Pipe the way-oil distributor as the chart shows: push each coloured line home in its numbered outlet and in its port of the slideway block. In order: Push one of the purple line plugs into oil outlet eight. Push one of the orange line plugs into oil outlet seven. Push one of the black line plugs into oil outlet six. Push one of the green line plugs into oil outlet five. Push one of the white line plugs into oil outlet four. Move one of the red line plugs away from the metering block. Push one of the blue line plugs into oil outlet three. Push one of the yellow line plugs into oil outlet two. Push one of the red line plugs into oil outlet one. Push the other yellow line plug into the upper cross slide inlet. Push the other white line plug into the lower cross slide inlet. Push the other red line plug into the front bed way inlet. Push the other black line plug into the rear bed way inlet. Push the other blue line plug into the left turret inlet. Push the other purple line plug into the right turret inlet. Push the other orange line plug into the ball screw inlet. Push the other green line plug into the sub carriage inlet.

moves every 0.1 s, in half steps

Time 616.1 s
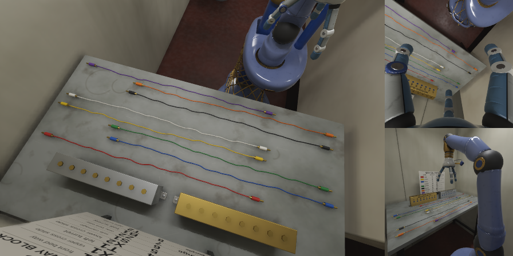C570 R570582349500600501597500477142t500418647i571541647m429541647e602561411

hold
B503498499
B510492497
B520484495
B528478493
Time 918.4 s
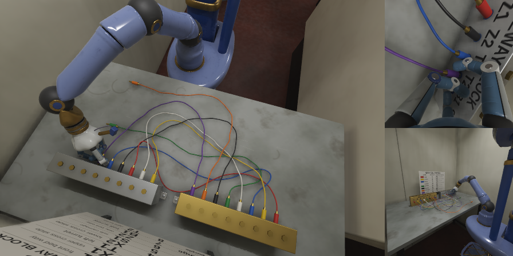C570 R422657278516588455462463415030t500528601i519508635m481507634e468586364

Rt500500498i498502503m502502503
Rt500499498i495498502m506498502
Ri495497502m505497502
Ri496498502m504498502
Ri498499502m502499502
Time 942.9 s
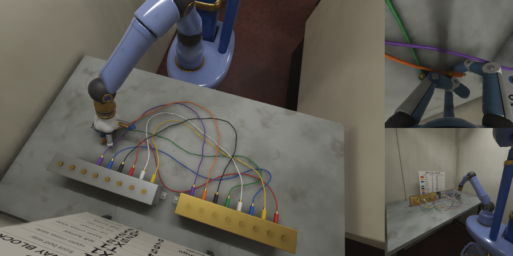C570 R419669303474593473436463433029t500528600i517510633m483510633e490575368

Rt500500502
hold
Rt500500498
Rt500499497
R499498502
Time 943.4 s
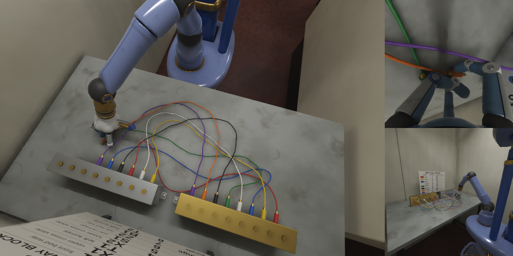C570 R419669303474593473436463433029t500528600i517510633m483510633e490575368

hold
R500498500
Rt500500501
R500498500t500501501
Rt500501502
Rt500501502i498499501m502499501
Ri494497501m506497501
Rt500499498i491495495m509495495
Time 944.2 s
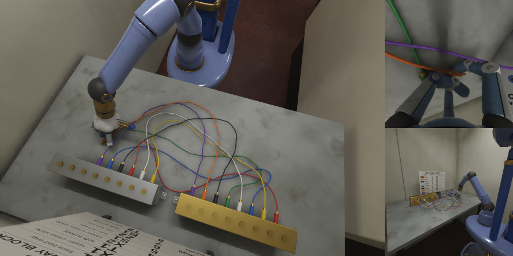C570 R419669303474593473436463433027t500528602i516509634m484509634e490575368

Ri490495494m509495494
Ri490494493m510495493
Ri490496492m510496492
Ri489497492m511498492
Ri489499493m511499493
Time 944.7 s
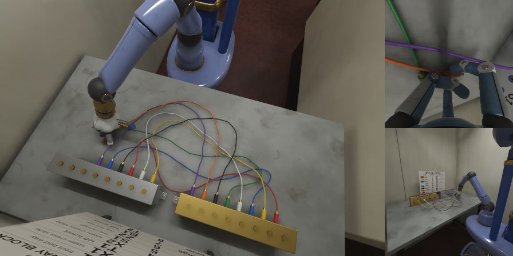C570 R419669303474593473436463433019t500527599i512503630m487504630e490575368

Rt500501501
Rt500501502
Rt500501502
hold
hold
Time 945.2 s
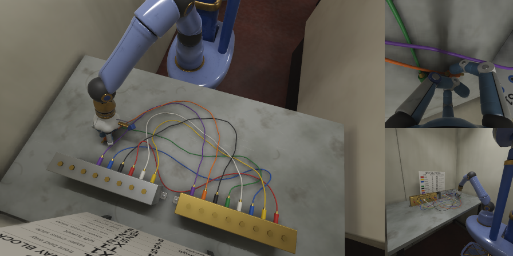C570 R419669303474593473436463433020t500528601i512503630m487504630e490575368

R500484500
R500468500499496497500
R500462500497486492500
R498460499493474486500
R496454494491466479500
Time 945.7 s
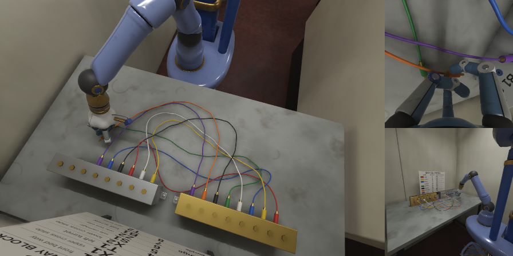C570 R419661302482593468441464428020t500528601i512503630m487504630e487573373

R494450489491460475500
R489462476492456473500
R485480463492460473500
R484500456493470480500
R484512456496482488500
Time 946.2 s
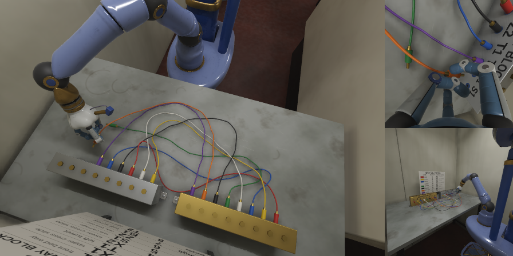C570 R417654295515591462461470413020t500528601i512503630m487504630e470580369

R488518462499492493500
R491518470
R495510485
R498502495
hold
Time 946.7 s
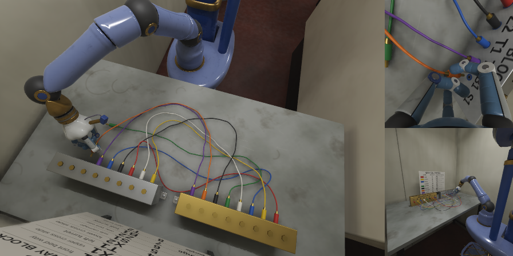C570 R415657289519591462463471412020t500528601i512503630m487504630e465587364

R501500498
hold
hold
hold
R498498490490502502500
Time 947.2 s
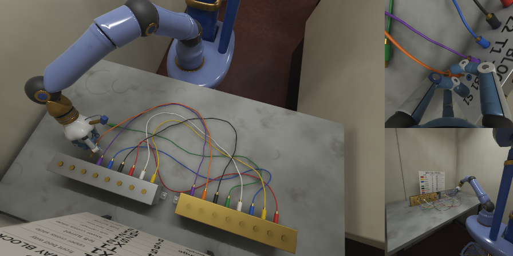C570 R415657288519590461463470412020t500528601i512503630m487504630e465587364

R498496480482504506500
R496498483487504505500
R496504490492502503500
R494506493
R496504494
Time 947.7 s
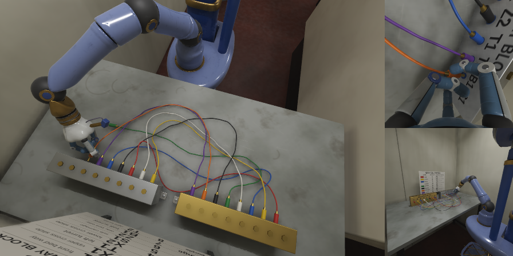C570 R414657284515587453462461416020t500528601i512503630m487504630e465586365

R496504494
R496504494
R498500495
R500496496
R500496494
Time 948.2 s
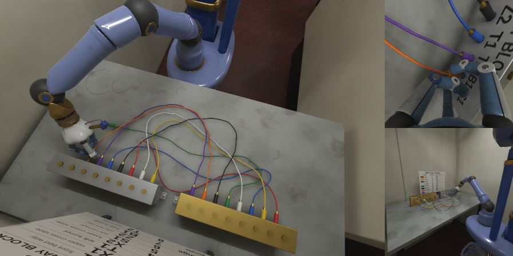C570 R413658283515587453462461416020t500528601i512503630m487503630e465587364

R501496492
R499498491
R499498491
R499500491
R499500493
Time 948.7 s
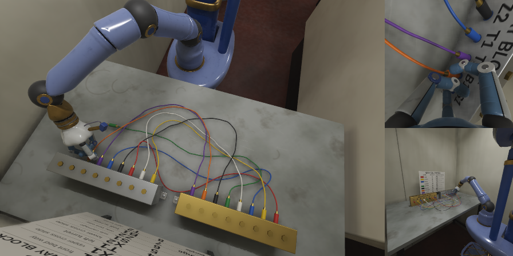C570 R413657281515587453462461416020t500528601i512502630m487502629e464588364

hold
hold
hold
Ri507504501m495503499
Rt500499498i509508506m491509506
Ri508510506m493511506
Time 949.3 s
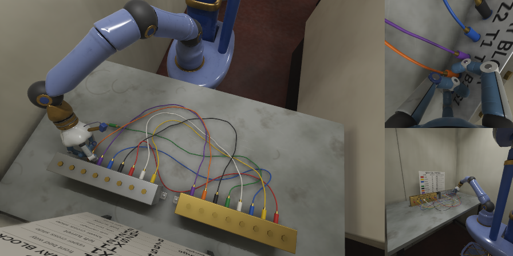C570 R413657281515587453462461416024t500528601i515505630m485504629e464588363

Rt500499498i508509506m493510506
Ri499502503m502501503
Ri495497502m505497502
Ri495497502m505496502
Rt500500501i495497502m505497502
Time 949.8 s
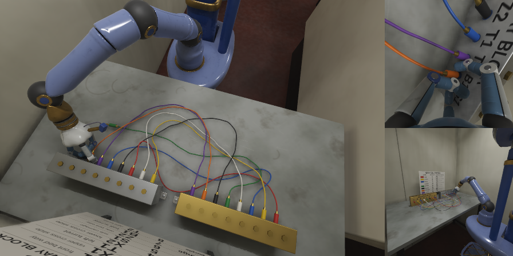C570 R413657281515587453462461416028t500527599i517510637m483510637e464589363

Rt500501502i498499502m503498502
Rt500501502i499499502m501499502
Rt500501502i501500503m500500503
Ri502501503m501500502
R501498503i504502504m497502504
R504490521503500499500t500500499i504503505m496503505
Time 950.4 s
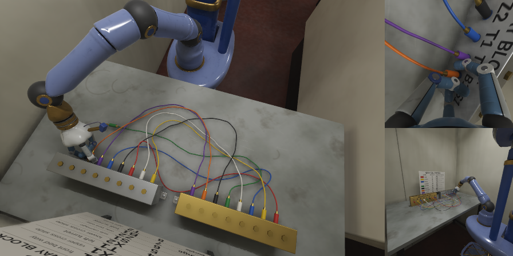C570 R413657281515587453462461416028t500528602i517510642m485509641e464588363

R505482539503500497500i504503505m495503505
R503484534t500499500i503502503m496503504
R501492518t500500501
hold
hold
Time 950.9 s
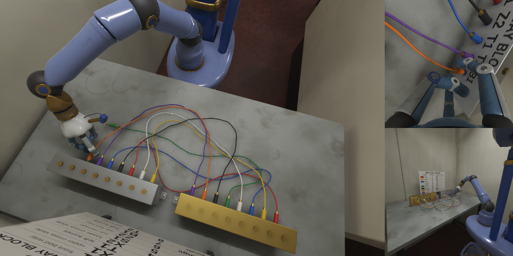C570 R414654287516587454462462416036t500528602i521513647m479513647e466584367

hold
Ri492495500m508495500
Ri485491494m516490494
Ri484491494m516490493
Ri484491492m516490491
Ri486492493m515492491
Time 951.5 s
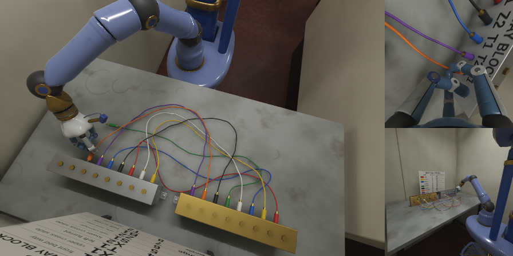C570 R414654287516587454462463416016t500528602i509505643m492504643e465584367

Ri486492491m516492489
Ri484493488m517494487
Rm518496487
Rt500500499i484494488
Ri484494489m518496488
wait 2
